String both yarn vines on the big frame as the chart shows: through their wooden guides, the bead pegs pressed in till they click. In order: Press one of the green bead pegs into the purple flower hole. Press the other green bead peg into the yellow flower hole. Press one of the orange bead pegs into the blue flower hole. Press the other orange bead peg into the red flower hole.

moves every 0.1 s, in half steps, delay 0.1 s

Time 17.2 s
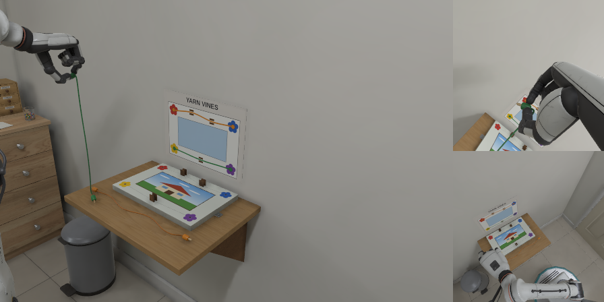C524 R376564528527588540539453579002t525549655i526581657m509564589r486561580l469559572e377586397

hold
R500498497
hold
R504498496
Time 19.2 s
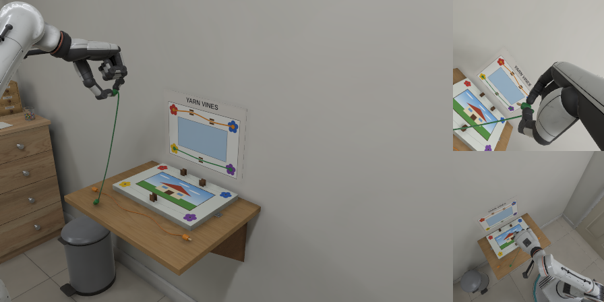C524 R422569492541590517541465584002t525549655i526580657m509564589r485561580l469559572e384583368

R556586463471506489500
R559592460471508486500
R564604458470508484500
R567610458468506483500
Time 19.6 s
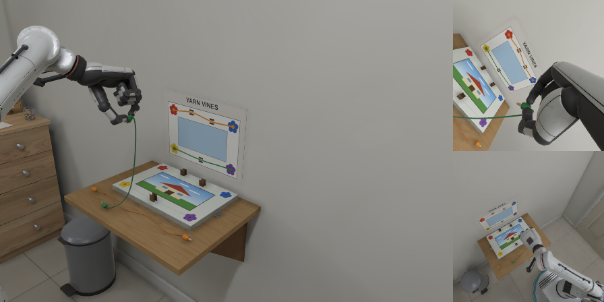C524 R433584484548588500542477588002t525549655i526580657m509564589r485561580l469559572e383584362

R568614459470506482500
R566616462473506482500
R564622472475506482500
R559624484478504482500
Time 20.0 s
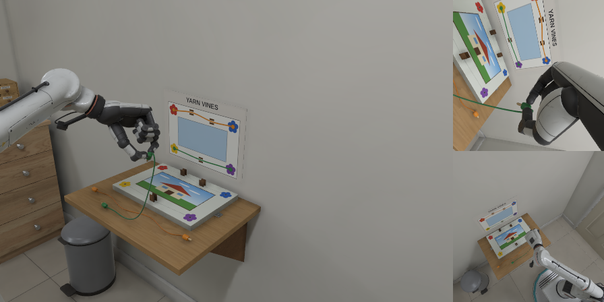C524 R450611473559577476545493589002t525549655i526580657m509564589r485561580l469559572e381584358

R554632497483502481500
R548630508487500482500
R544626522491500484500
R544614533495500486500
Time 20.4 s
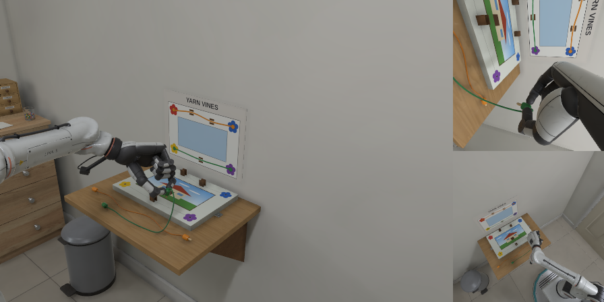C524 R463639471568564464547500588002t525549655i526580657m509564589r485561580l469559572e382583363

R542596546498498489500
R538572554500498492500
R534546561502498493500
R530530559503498494500
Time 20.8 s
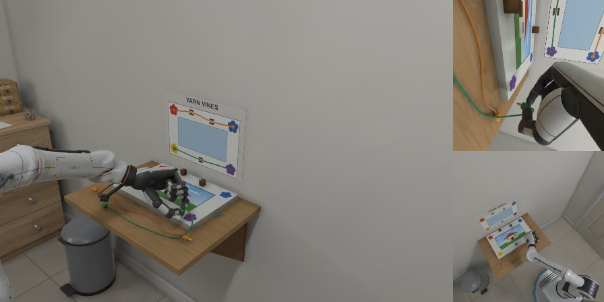C524 R473659479572557461548499588002t525549655i526580657m509564589r485561580l469559572e386583380

R523518546
R514510530503496497500
R506502516
Rt500508497i501493496r500501499
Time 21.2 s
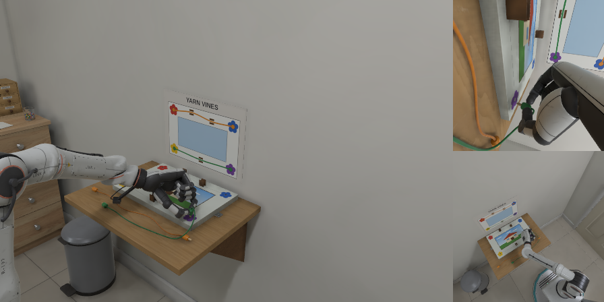C524 R478664489574556462547497588002t525549655i526580657m509564589r485561580l469559572e390585392

Rt500505498i501496498
Rt500504498
Rm500500501
Rr500499500
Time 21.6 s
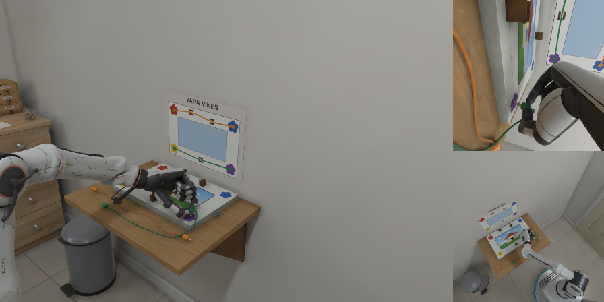C524 R478664490575555463546496588002t524549655i526581657m509564589r485561580l469559572e390585392

R499498499
hold
R499496499
hold
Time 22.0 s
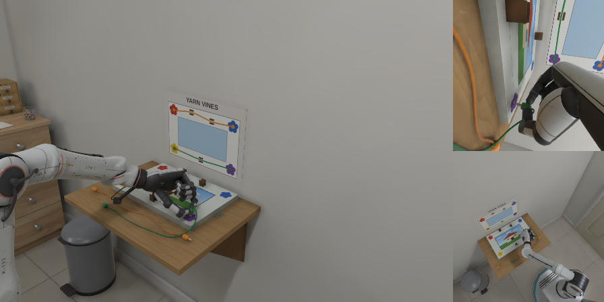C524 R478664490575555463546496589002t524549655i526581657m509564590r486560580l469559572e390585392

hold
hold
hold
hold
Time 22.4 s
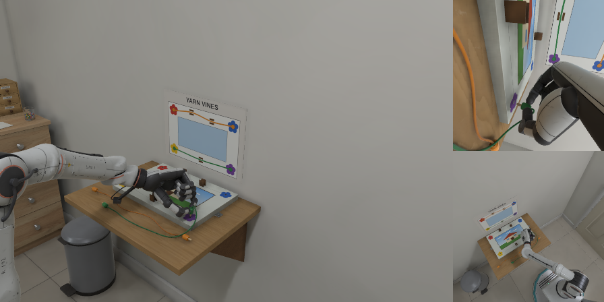C524 R478664490575555463546496589002t524549655i526581657m509564590r486560580l469559572e390585392

hold
hold
R500468506507502510500
R499444511515502522500
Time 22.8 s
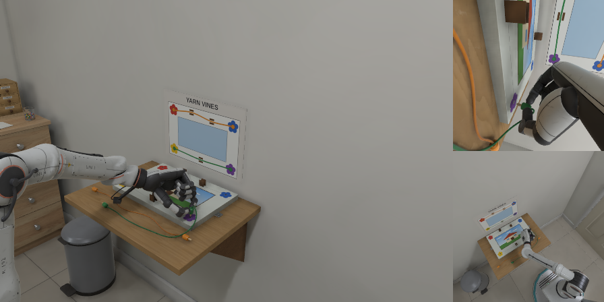C524 R478664490575555463546496589002t524549655i526581657m509564590r486560580l469559572e390585392

R501454516521502532500t501505498
R502482517524504538500t501506498i501495497r500501500
R503494519525504539500t501507497i501494497
R502496520525502539500i501493496r500501499
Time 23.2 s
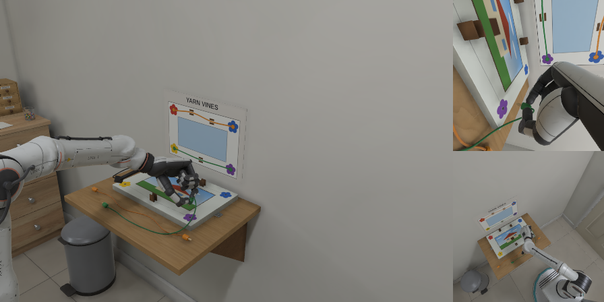C524 R477657494559575470549495587002t524549655i526581657m509564590r486561580l469559572e390584388

R502496520526502541500t501508496i501492496m500500499
R505496520526504541500t501509496
R505498520526504541500
R503500519526502541500
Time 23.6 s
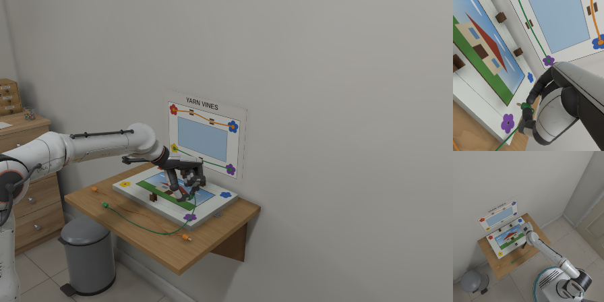C524 R476657500533593485553495585002t524549655i526581657m509564589r486561580l469559572e393585389

R503500519526502541500
R503502519526504541500
R502504517526504541500
R502506517526504541500
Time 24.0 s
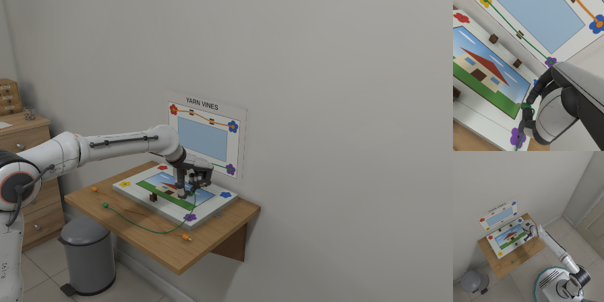C524 R475658505507600500556496583002t524549655i526581657m509564589r486561580l469559572e398586391

R503506519526504541500
R502508520525504542500
R501518518524504541500
R501530516522502536500
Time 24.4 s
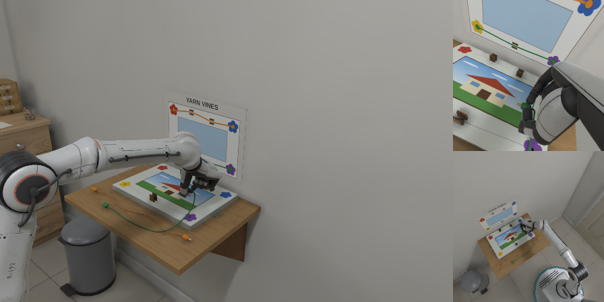C524 R474658512474594521559498581002t524549655i526581657m509564589r486561580l469559572e405588394

R500538508516502523500
R497542503
R496540498503502503500
R497536497t501507497i501493496
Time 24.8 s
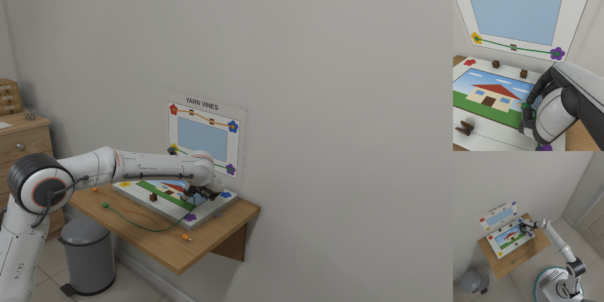C524 R474665515458585531560500580002t524549655i526581657m509564589r486561580l469559572e410590397

R497520497t501505498i501496498
R499504499t501504498
Rm500500501
Rr499500500
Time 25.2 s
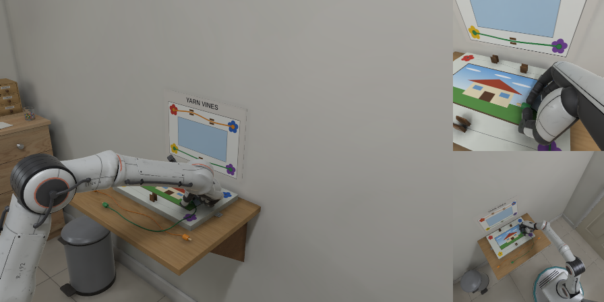C524 R473670515458585532561500579002t525549655i526581657m509564589r486561580l469559572e411591398

hold
R499500499
R499502499
R499504499
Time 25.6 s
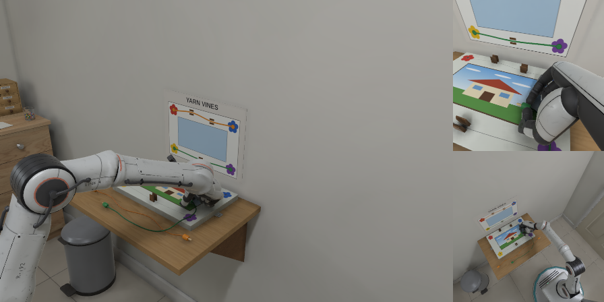C524 R473671515458585532561500579002t525549655i526581657m509564590r485561580l469559572e411591398

R499506499
R499498499t501505498
Ri500495498
hold
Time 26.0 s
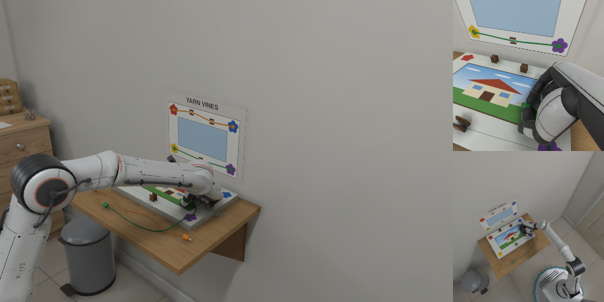C524 R473671515458585532561500579002t525549654i526580656m509564590r485561580l469559572e411591398

hold
Rm500500499
hold
Rt500504499i501497499
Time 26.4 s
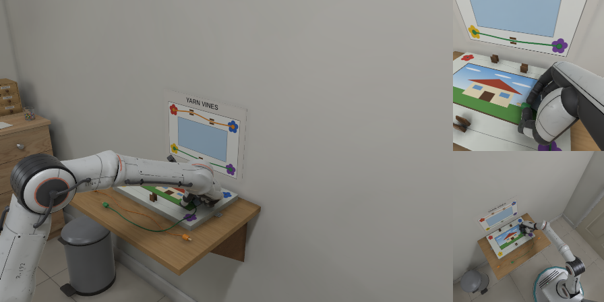C524 R473671515458585532561500579002t525549655i526580657m509564589r485561580l469559572e411591398

Rt500501500i500499500m500500501
Rt500499500i500501500
Rt500498500i500502500
Rt500497500i500503500
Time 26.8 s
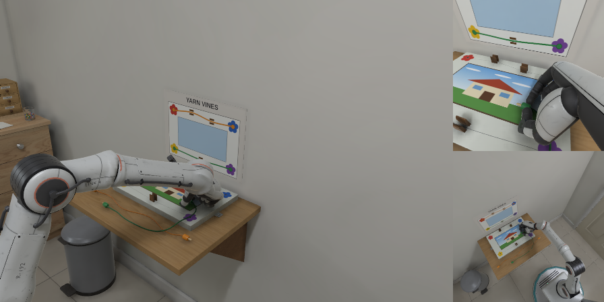C524 R473671515458585532561500579002t525549655i526581657m509564589r485561580l469559572e411591398

Rt500497500i499503500
Rt500494500i499508500m500499504r500499502l500499502
Rt500494500i499508500m500498509r500500505l501496504
Rt499496500m500498510r500499506l500499506
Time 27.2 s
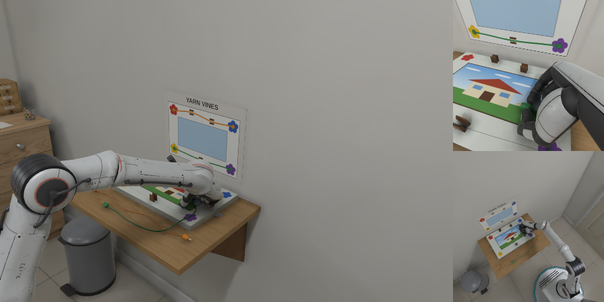C524 R473671515458585532561500579007t525546655i525584657m509564590r485561580l469559572e411591398

Rm500500508r501495507l501499504
Rm500500506r501496506
Rr500499506l501500502
Rt500501500m500500503r500501505l501500502
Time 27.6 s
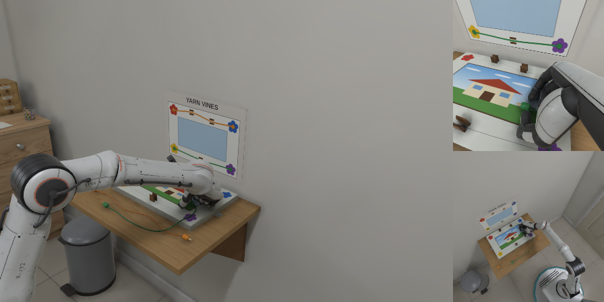C524 R473671515458585532561500579015t524541655i525592657m509562602r486556589l469556579e411591398

Rr500500503l500500502
Rl500500502
Rl500500502
Rl501500502
Rl501500502
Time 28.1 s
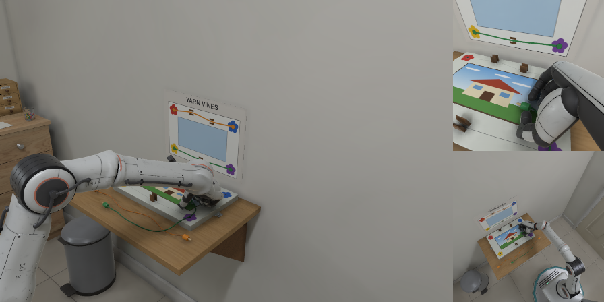C524 R473671515458585532561500579014t524541655i525592657m509562605r486557594l469556582e411591398

Rl501499502
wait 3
R500500497
R500502497
R499502499
R499502499
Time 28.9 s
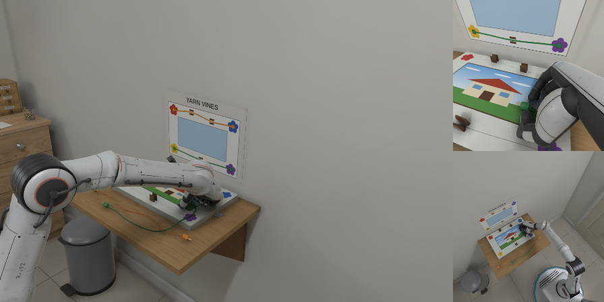C524 R473671515458585532561500579014t524542655i525592657m509562605r486557594l470556584e411591398

R499502499
R500502497
R500504497
R499504499
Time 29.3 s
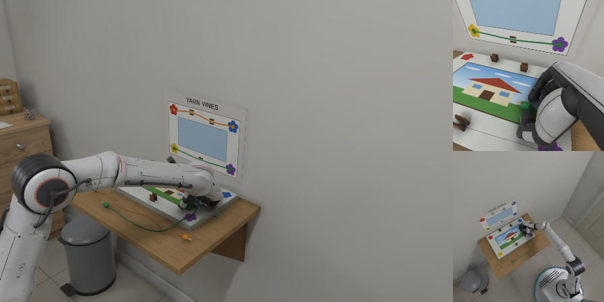C524 R473672515458585532561500579014t524542655i525591657m509562605r486557594l470556584e411591398

R499498499
Ri499501500
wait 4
Rt500503500i500497500
R496504498t500505500i500495500
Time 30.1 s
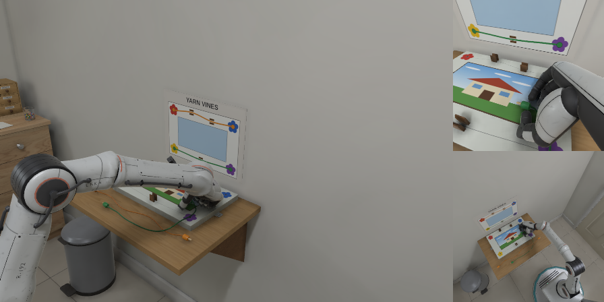C524 R473672515458585532561500579014t524542655i524592656m509562605r486557594l470556584e411591398

R493506498
R494506500i501495500
Ri501496500
R497504500t499501501i500496501
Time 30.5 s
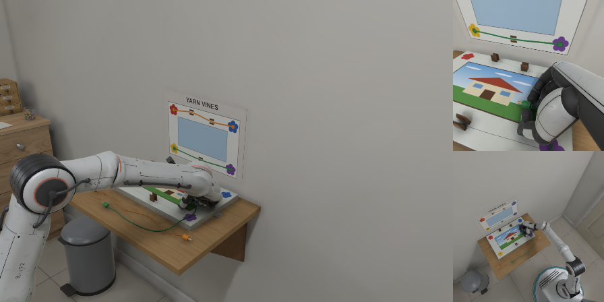C524 R473672515458585532561500579007t525546654i525587656m509562605r486557594l470556584e411591398

Rt499502501i500496501
Rt499503500i500495500
Rt500499500i500499500
Rt500503499i500497498m500500499r500501499l500500499
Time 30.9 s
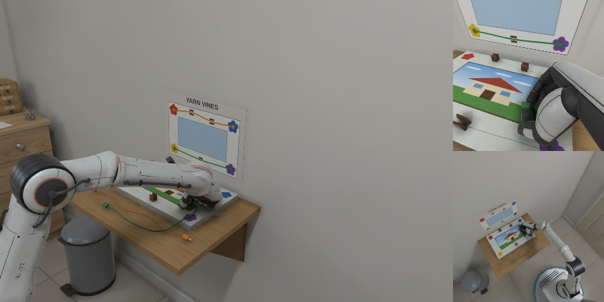C524 R473672515458585532561500579003t525547655i526582657m509562605r486557594l470556584e411591398

Rt500506498i501495497m500499495r500500496l500500496
Rt501508497i502492496l501500496
Rm500500495r500500496l501501496
Rt500508498i501492497m500500495r500500496l501501496
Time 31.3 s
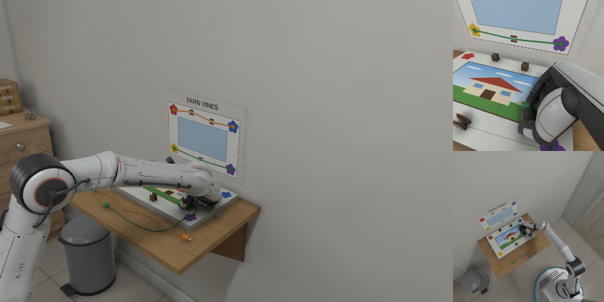C524 R472672515458585532561500579002t525548654i526581656m509561601r486557590l470556581e411591398

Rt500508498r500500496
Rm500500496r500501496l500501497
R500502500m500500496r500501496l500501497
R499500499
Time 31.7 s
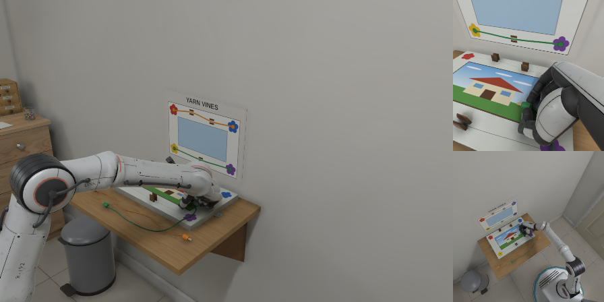C524 R472672515458585532561500579001t525549654i526581656m509562596r486557586l470557577e411591398

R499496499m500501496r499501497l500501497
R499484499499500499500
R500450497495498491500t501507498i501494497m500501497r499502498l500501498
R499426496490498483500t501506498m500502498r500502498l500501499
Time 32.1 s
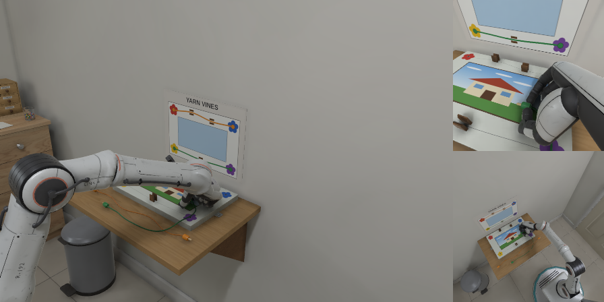C524 R473670515459586531561500580002t524549654i526581657m509563590r486558581l469558573e410590397

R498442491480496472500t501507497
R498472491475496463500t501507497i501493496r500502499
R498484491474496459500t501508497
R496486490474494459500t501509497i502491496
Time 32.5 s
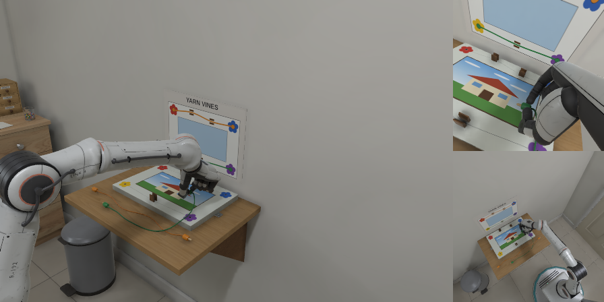C524 R473660513479596517559499581002t525549654i526580656m509564589r486560580l469559572e405588395

R498488489472494460500
R498490489472496460500
R496492490474496459500
R496492490472494458500
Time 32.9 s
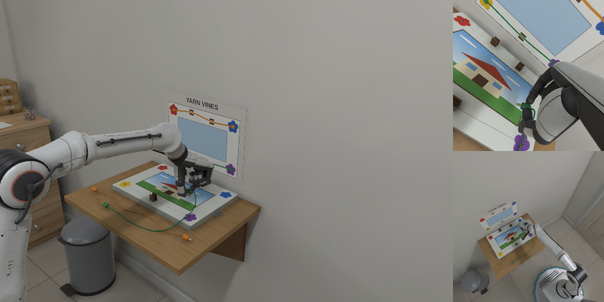C524 R475659509508600497555498583002t525549655i526580657m509564589r486561580l469559572e399587395

R496492490471494459500
R498496489472496460500
R498498489474496459500
R498502483474494459500
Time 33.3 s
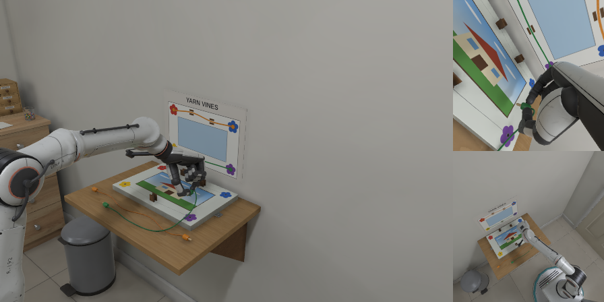C524 R476657506537590479552499585002t525549655i526580657m509564589r486561580l469559572e395587396

R499512472474494459500
R498524462476494459500
R498532456482494462500
R498532456486496470500
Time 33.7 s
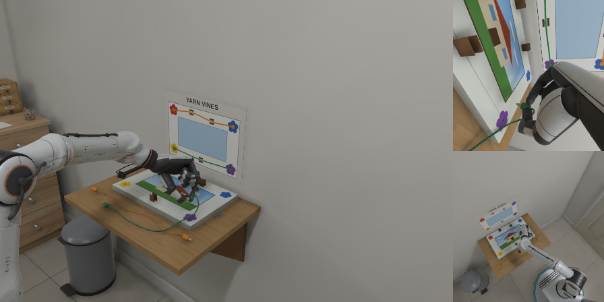C524 R477659499563570467548498588002t525549655i526580657m509564589r486561580l469559572e392586395

R498530459488496475500
R499526466491498481500
R499512482493498490500
R502504493497500497500
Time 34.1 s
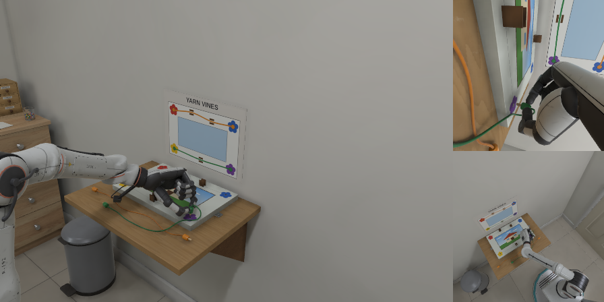C524 R477665491575556465545496589002t525549655i526580657m509564589r486561580l469559572e390585392

hold
R500500497t501507497i500494497r499501499
Rt501504498i500496498
Rm500499501
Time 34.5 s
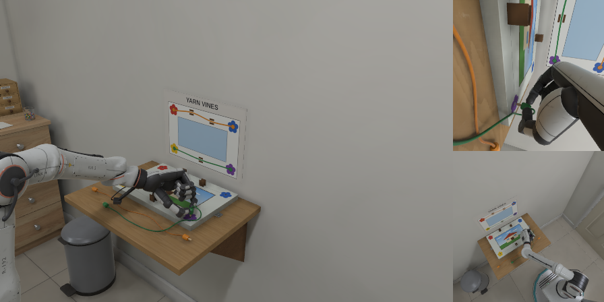C524 R478665491575555464545497589002t525549655i526580657m509564589r486561580l469559572e390585392

Rr500500501
R499498499499500499500i501497498
R496500498493500493500
R492500500489500488500m500500501r500499501l501499501
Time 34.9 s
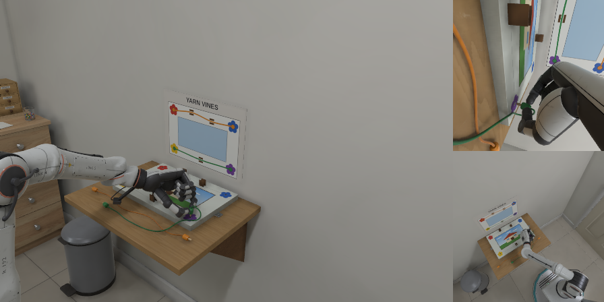C524 R477665491576554463545497589001t525549655i526580657m509563590r486561580l469559572e390585392

R490502501491502487500
R492500500492502488500m500500502
R496502498i500497499
R500502497l501500501
